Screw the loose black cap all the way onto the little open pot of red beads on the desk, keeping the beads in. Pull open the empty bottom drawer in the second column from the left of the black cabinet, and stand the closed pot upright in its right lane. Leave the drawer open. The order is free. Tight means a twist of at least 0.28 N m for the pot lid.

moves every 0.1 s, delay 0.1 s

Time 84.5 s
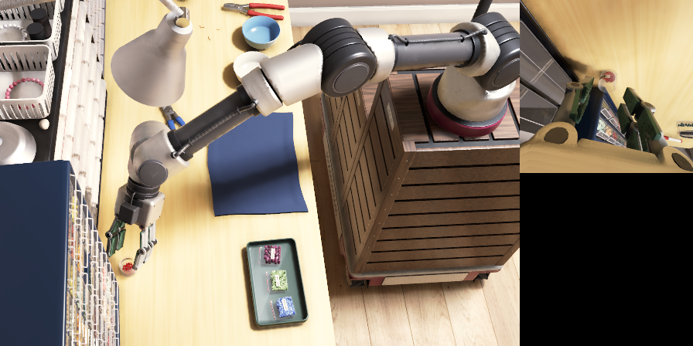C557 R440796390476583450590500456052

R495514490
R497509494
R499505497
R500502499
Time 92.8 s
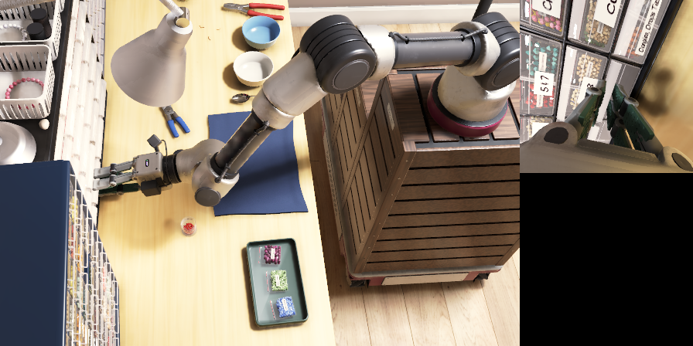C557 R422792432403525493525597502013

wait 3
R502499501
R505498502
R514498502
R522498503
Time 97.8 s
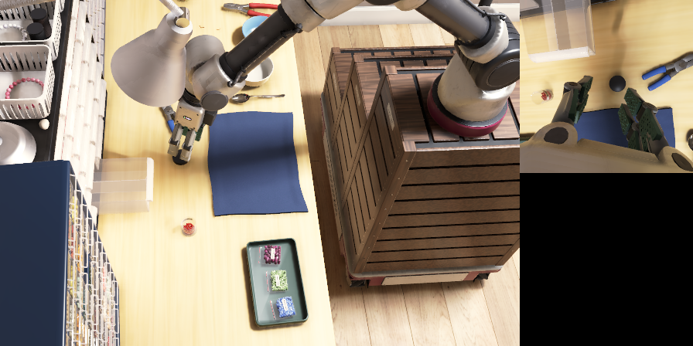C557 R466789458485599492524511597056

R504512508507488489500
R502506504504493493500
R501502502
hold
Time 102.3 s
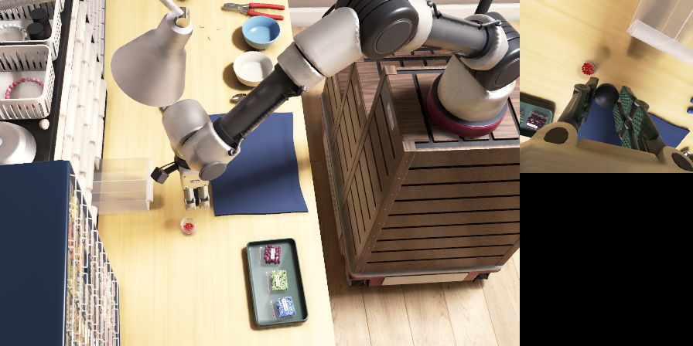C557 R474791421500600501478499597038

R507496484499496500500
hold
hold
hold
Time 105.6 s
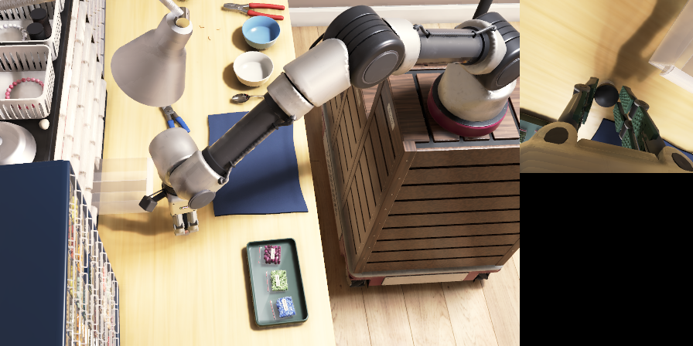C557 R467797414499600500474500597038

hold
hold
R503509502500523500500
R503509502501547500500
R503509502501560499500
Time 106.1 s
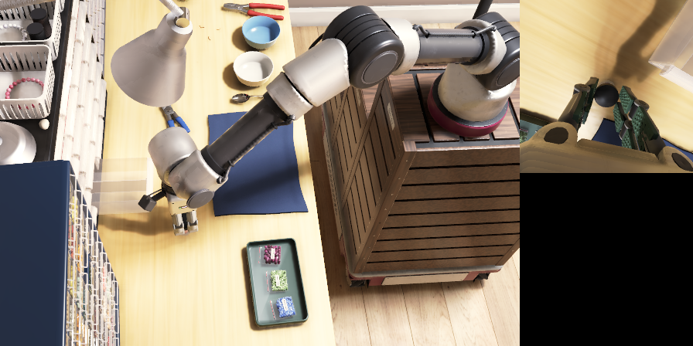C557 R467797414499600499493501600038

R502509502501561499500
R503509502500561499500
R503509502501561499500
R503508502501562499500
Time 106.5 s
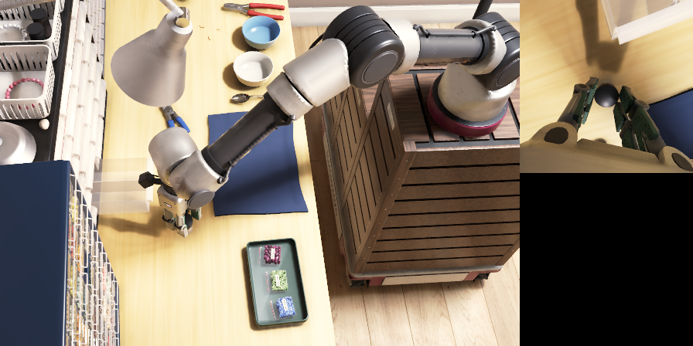C557 R467798413499600499569501573038

R503508502501562499500
R503508502500561499500
R503508502500561499500
R503508502501561499500
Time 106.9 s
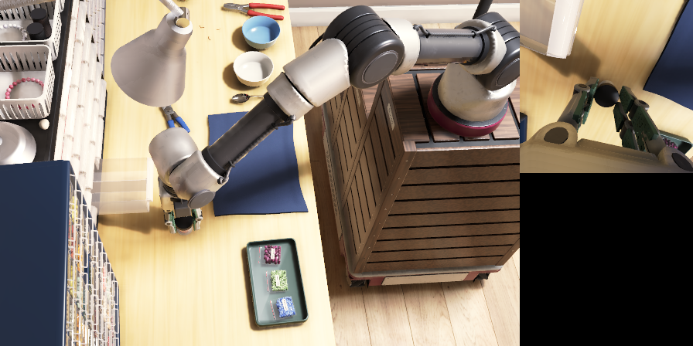C557 R467798413499600499600501497038

R503508502501562499500
R503508502500562499500
R503508502500561499500
R503507502500561499500
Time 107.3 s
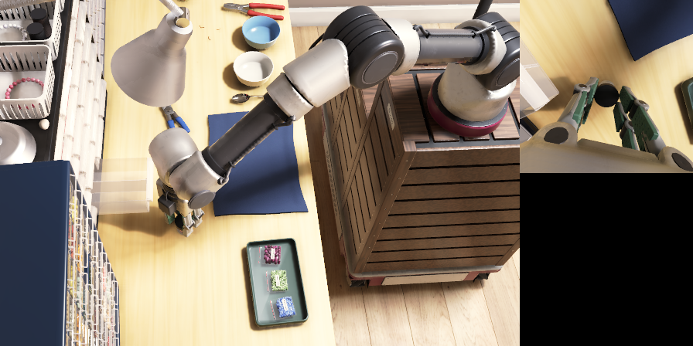C557 R467798414499600500565500424038

R503507502500561499500
R503507502500562499500
R503507501500562499500
R503507501501561499500
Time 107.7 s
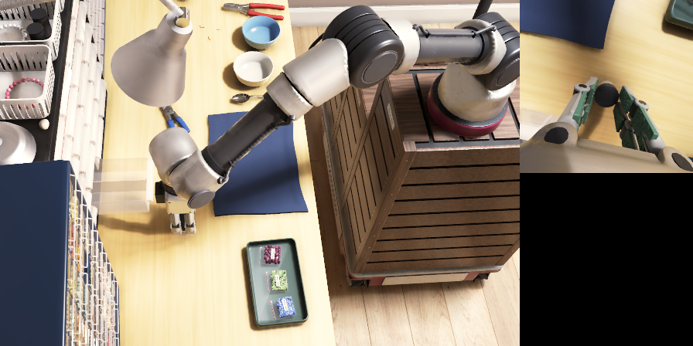C557 R466798414499600500487500401038

R503507501500561499500
R503507501500561499500
R503507501500558499500
R503506501500538499500
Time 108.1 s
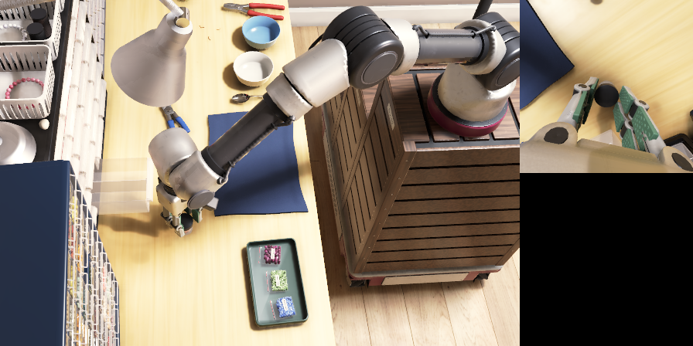C557 R467798414499600500418500443038

R503506501500517500500
hold
hold
hold
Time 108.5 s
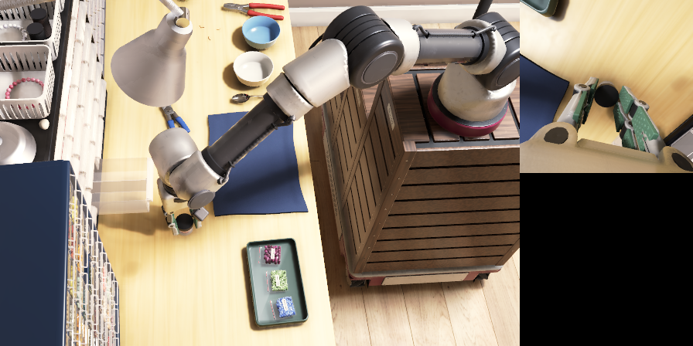C557 R467798414499600500407499464038

R502504501
R501502501
R501500501
R501499501
R501498501
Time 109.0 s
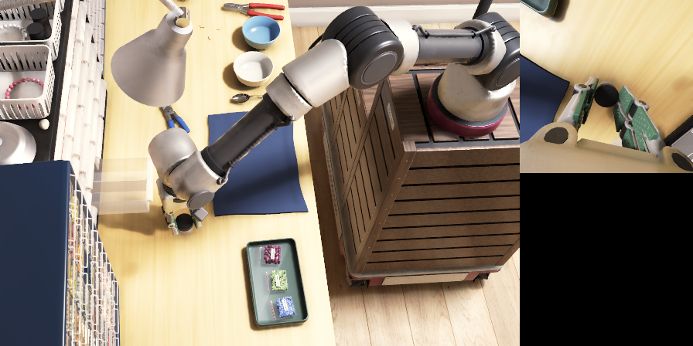C557 R467798414500600500407500464038

hold
hold
R501498501500500500516
hold
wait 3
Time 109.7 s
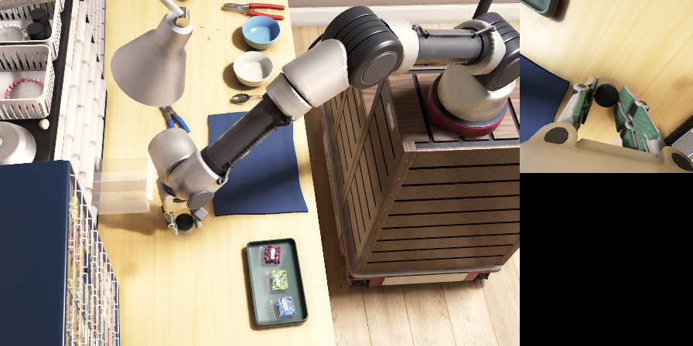C557 R467798414500600500407500464053

hold
R501497501500496500500
R500494501500488500500
R500492501500482500500
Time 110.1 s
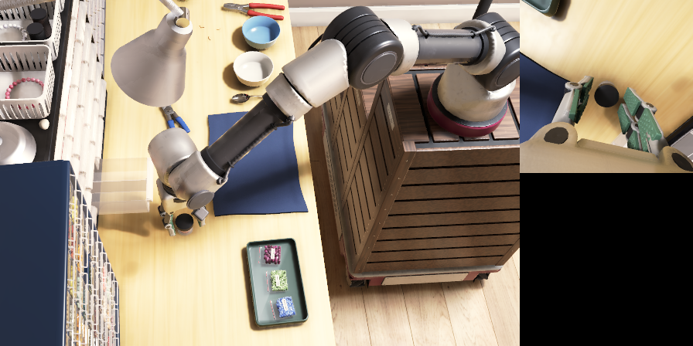C557 R467798414500600500409500458054

R501491501500480500500
R501493501500484500500
R501495501500491500500
hold
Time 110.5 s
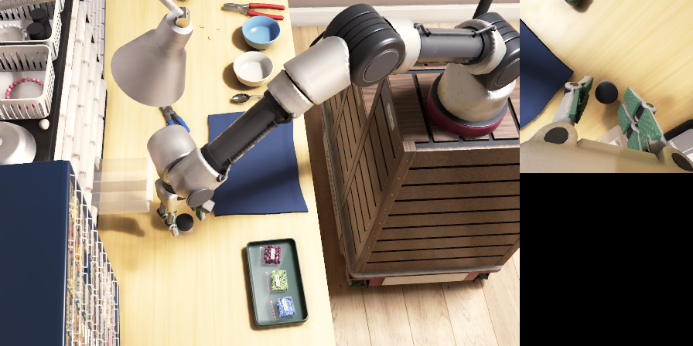C557 R467795414500600500420500440054

hold
R501498501499500500460
hold
R501498501500500500500
hold
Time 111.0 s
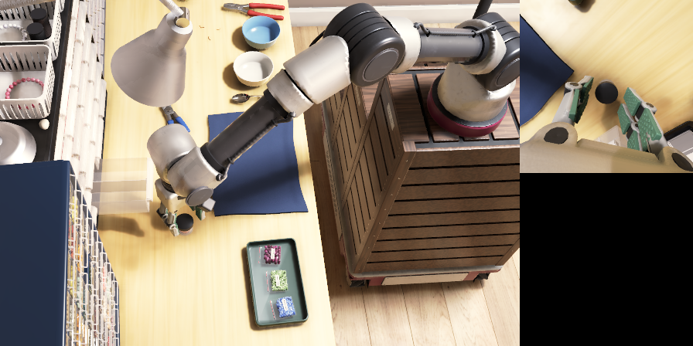C557 R467795414500600500421500439054

hold
hold
hold
hold
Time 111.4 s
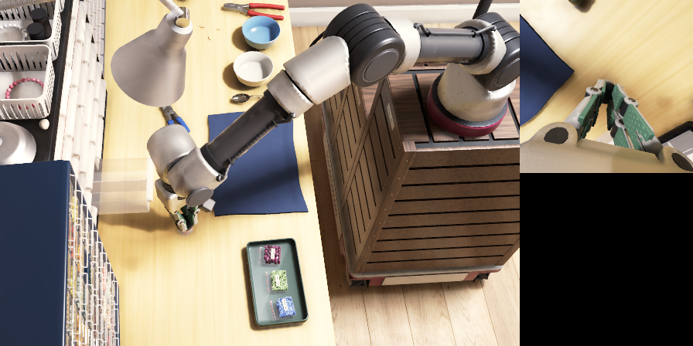C557 R467795414500600500421500439014

hold
R500500501
R500503500
R501505501
R502505501
hold
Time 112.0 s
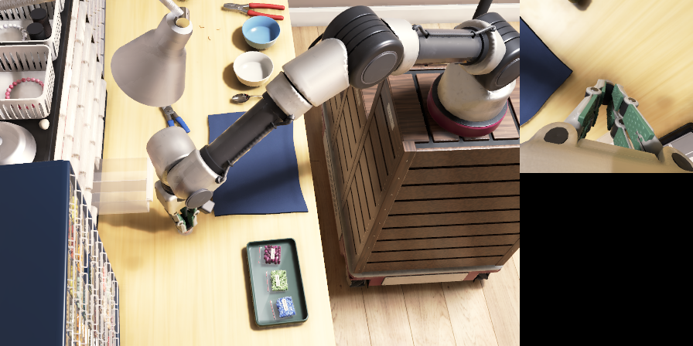C557 R466797414500600500421500439014

hold
R502509502500512500500
R503515502500525500500
R504520502500542499500
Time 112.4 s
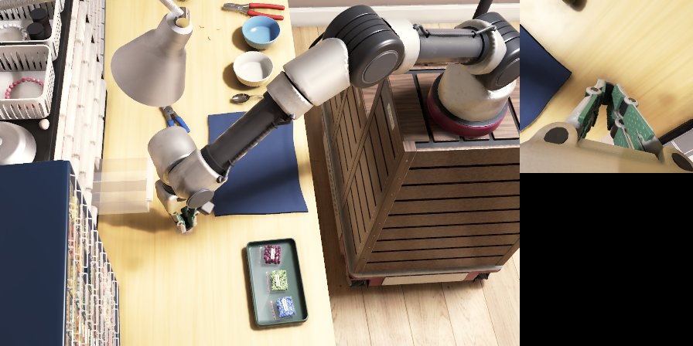C557 R466797414499600500412499452014

R505524502500553499500
R505526503501560499500
R505527503501561498500
R505528502500559498500
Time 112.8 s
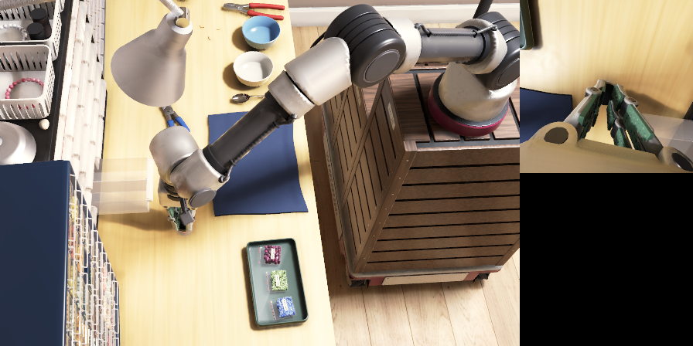C557 R467797414498600500403498525015

R505528502500552498500
R505528502501533498500
R505527502501515498500
hold
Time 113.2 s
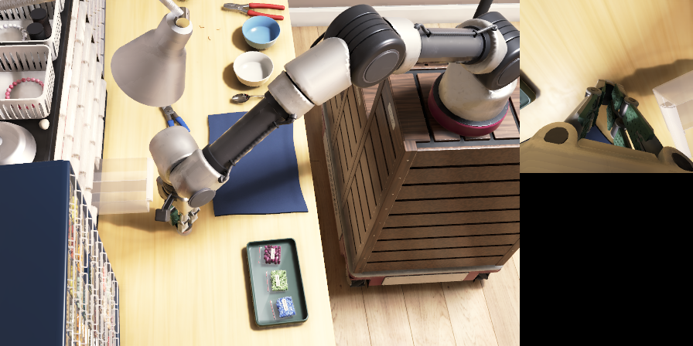C557 R466797414498600500425499567014

hold
hold
R505529502500510498500
R505531502500517498500
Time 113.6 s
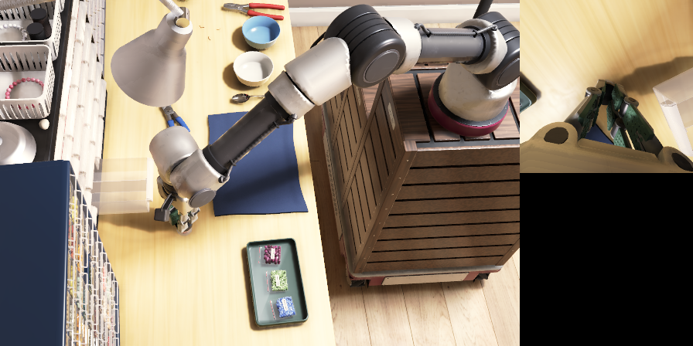C557 R467797414498600500428499570014

R505531502500515498500
hold
hold
hold
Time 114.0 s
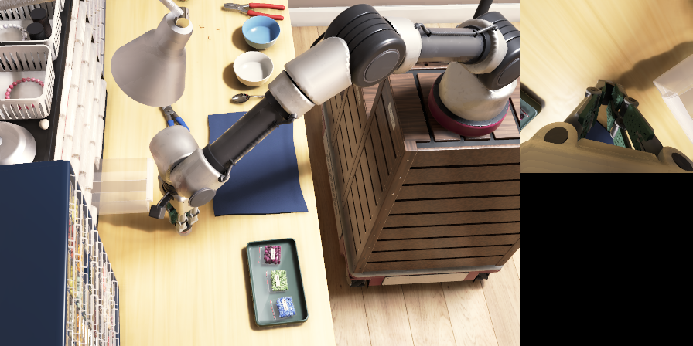C557 R466797414498600499437500578014

R504522502
R503512502
R502504501
R501497501501497499500
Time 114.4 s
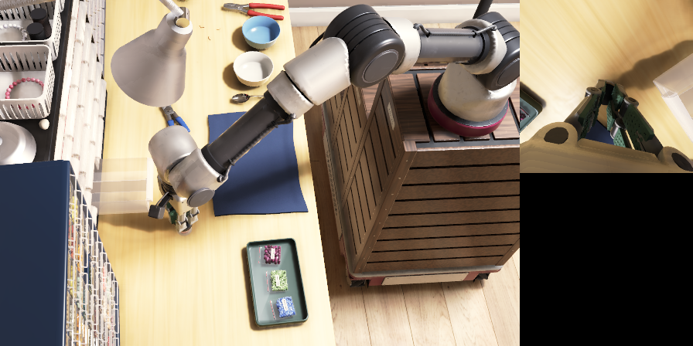C557 R466797414499600500438500578014

R501496501500477500500
R501498501500459500500
R503508502499466500500
R504518502
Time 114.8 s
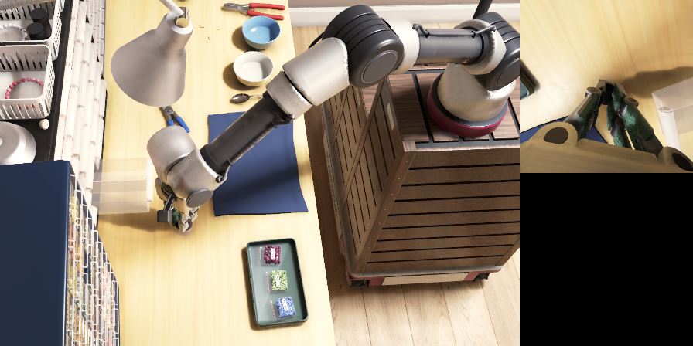C557 R466797414500600500413500548014

R505525502500500500500
R506531502501506499500
R506534502501513498500
R506536502500520498500
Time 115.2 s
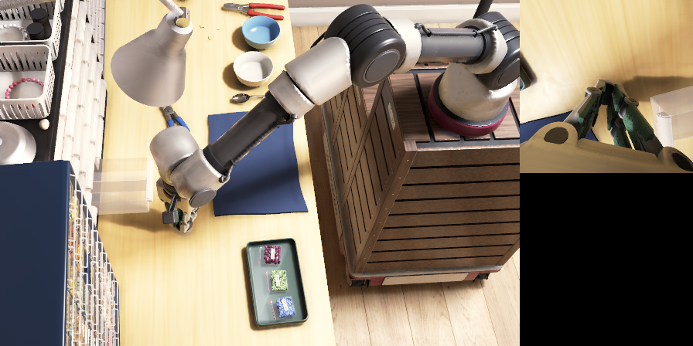C557 R466797414498600500415498552015

R499500500500500500500
hold
hold
hold
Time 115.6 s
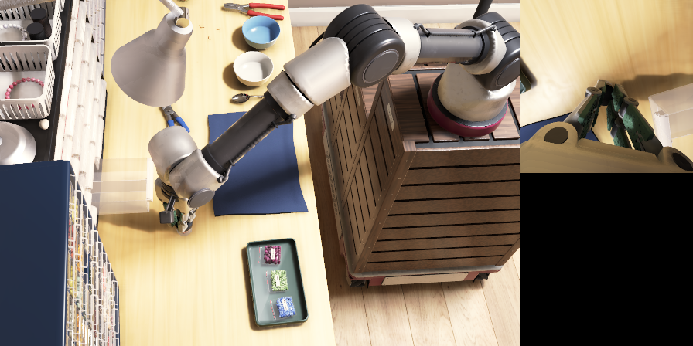C557 R466797413498600500414498551014

hold
hold
R503500502500494499500
R505499502500485498500
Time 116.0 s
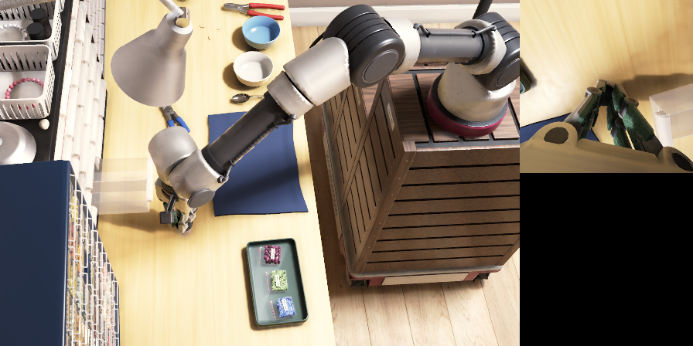C557 R466797413498600500413499549014

R504499502500468498500
R503500501500457499500
R502507501500468500500
R503515502500490500500
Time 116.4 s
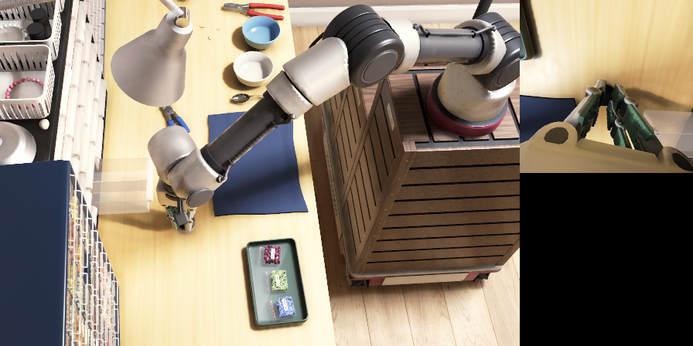C557 R467797414500600500400500506014

R503521502500508500500
R504526503500516499500
R505529503500521499500
R505530503500525498500
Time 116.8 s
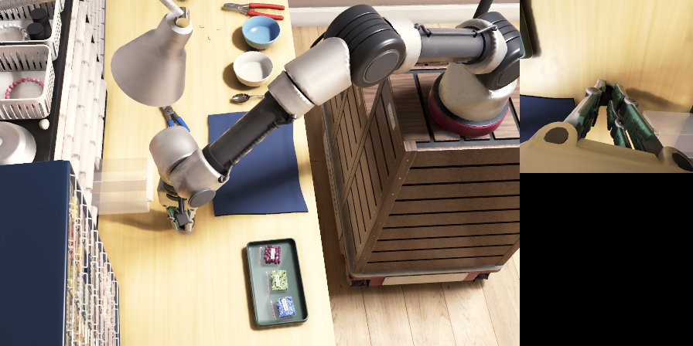C557 R467797414498600499402499521014

R499500500500498500500
R499500500500499500500
hold
hold
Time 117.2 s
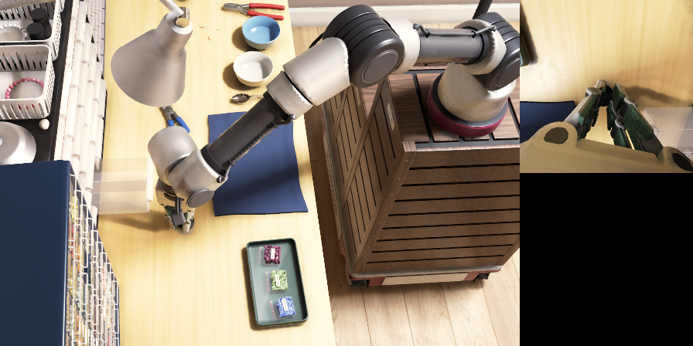C557 R466797413499600499404499527014

hold
hold
hold
R504509502500503499500
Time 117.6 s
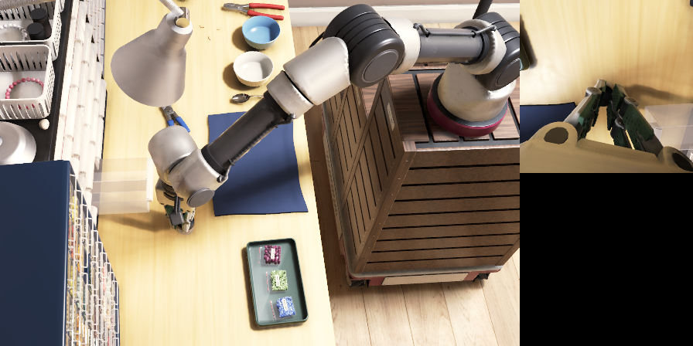C557 R466797413498600499404499527014

R505517502501506498500
R506523503501512498500
R507528503500520498500
R507531503500537498500
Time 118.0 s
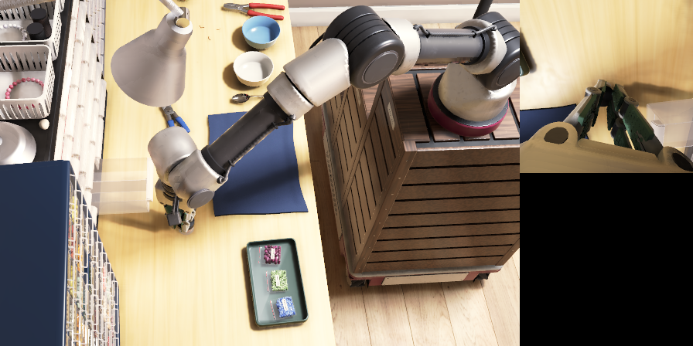C557 R466797414498600499408499540015

R507533503500549498500
R499500500500500500500
R499500500500484500500
hold
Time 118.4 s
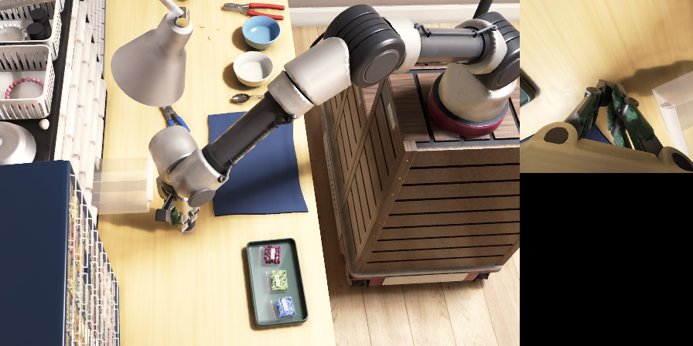C557 R465797413498600500415499553014

hold
hold
R502501501
hold
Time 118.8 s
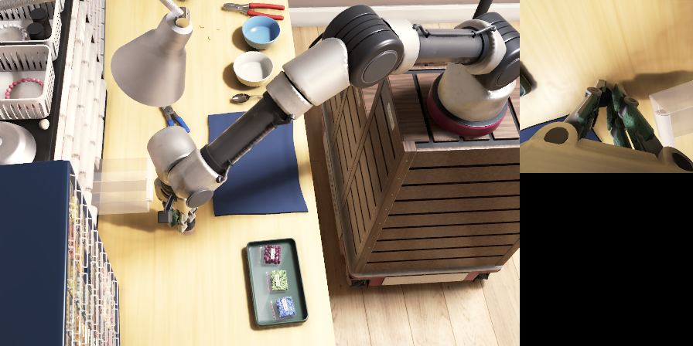C557 R465797413498600499416499555014

R502501501500499500500
R503499501500496499500
R505498502500490498500
R507498503500479499500
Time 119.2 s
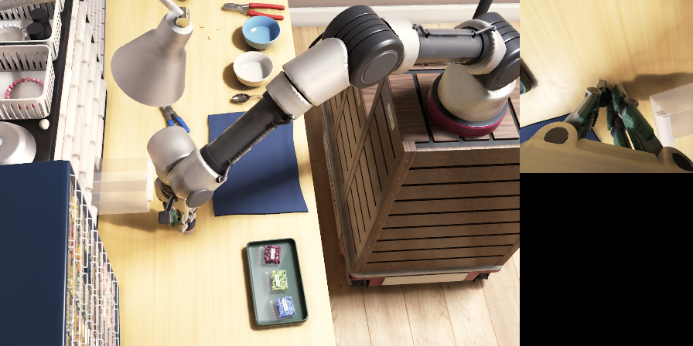C557 R466797413499600499413500549014

R508499503500473500500
R506501502500475500500
R503505502500483500500
R503512502500491499500
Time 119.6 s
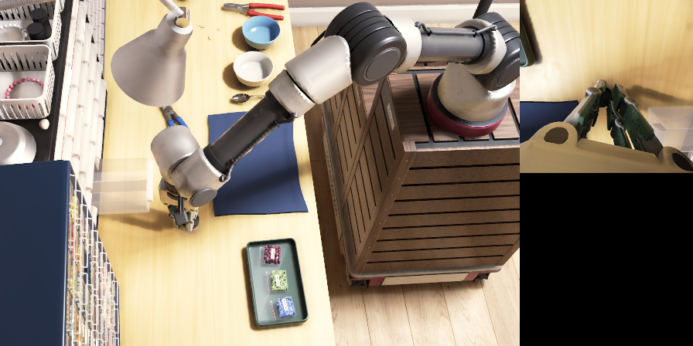C557 R468797414499600499402500519014

R503517502
R503518502
hold
hold
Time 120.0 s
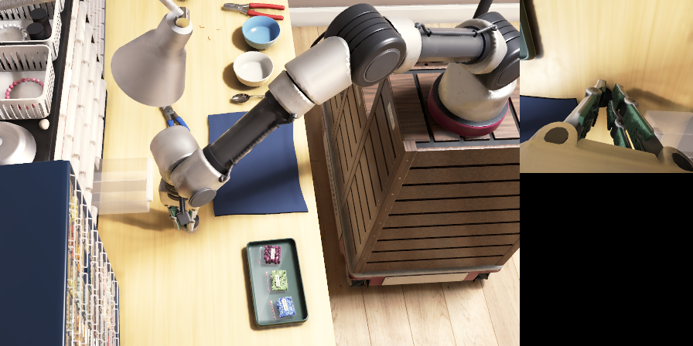C557 R468797414500600500401500516014

R503508502
R503499502
R502494501
R502490501500497500500
R503489502500479501500
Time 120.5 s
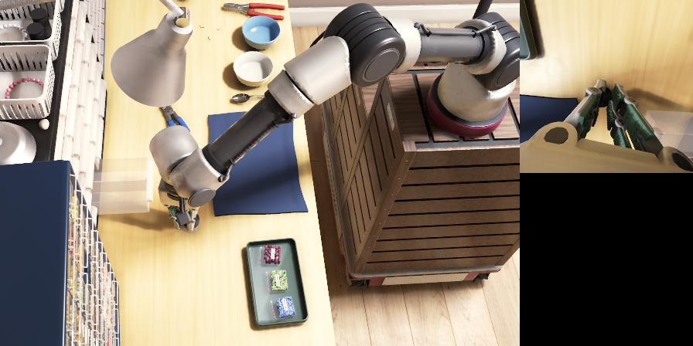C557 R468796414501600500401501516014

R505492504499460501500
R506496504499448500500
R505497504499448500500
R503497503500465500500
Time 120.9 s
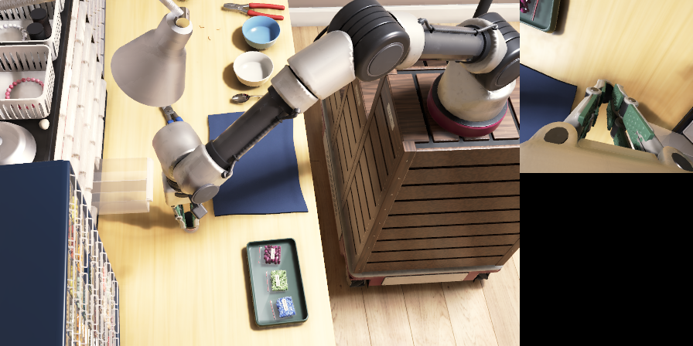C557 R470795415500600500408500462014

R501497502
hold
hold
R500501500
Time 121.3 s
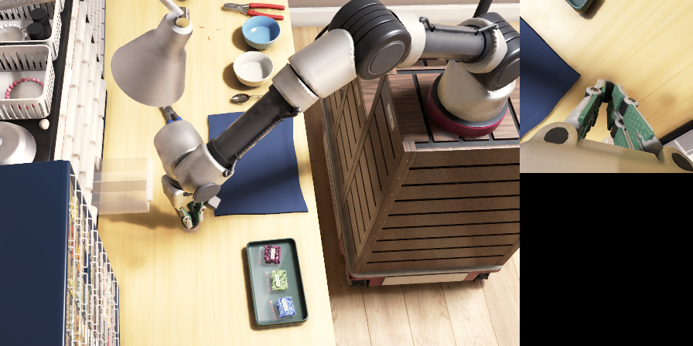C557 R470794415500600500418500443014

R500505500
R500508501
R501507501
R501503501
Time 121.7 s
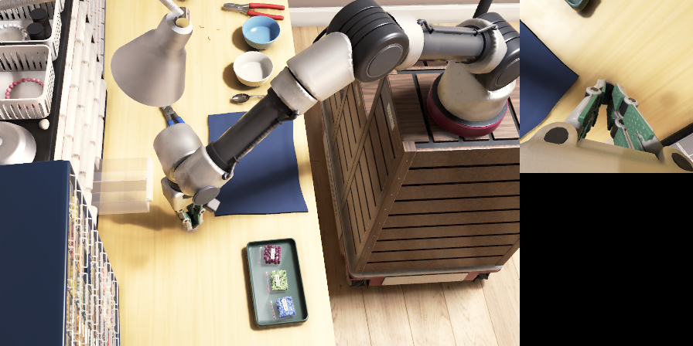C557 R469797415500600500418500443014

hold
hold
R502508502500511500500
R503514502500525500500
R504519502500542500500
